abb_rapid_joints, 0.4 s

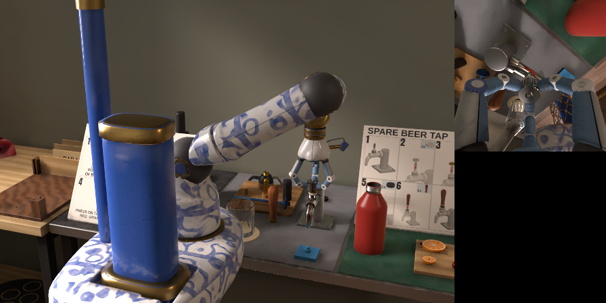R joints 87 59 81 114 -64 71 -166, 411 -213 142, -1 0 -100, -99 -11 1, 28, tips 0 -23 132, 19 10 132, -19 10 132. Torso joints 581. Base. Camera -1066 -548 786, 87 35 -34, 37 -93 -1
MoveAbsJ [87.0,58.8,80.9,114.5,-63.9,70.7,-165.8], vmax, fine, tool0;
g_MoveTo 28.3;
Set_thumb [0.0,-23.3,131.7];
Set_index [18.7,10.2,131.8];
Set_middle [-19.3,10.2,131.7];
Set_torso [581.2];
Set_base [0.0,0.0,0.0];

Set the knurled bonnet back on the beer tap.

MoveAbsJ [86.5,59.5,79.5,114.8,-65.1,69.7,-165.3], vmax, fine, tool0;
g_MoveTo 13.6;
Set_thumb [0.0,-19.2,129.4];
Set_index [12.6,7.0,128.7];
Set_middle [-14.0,6.8,128.7];
Set_base [0.0,0.1,0.0];
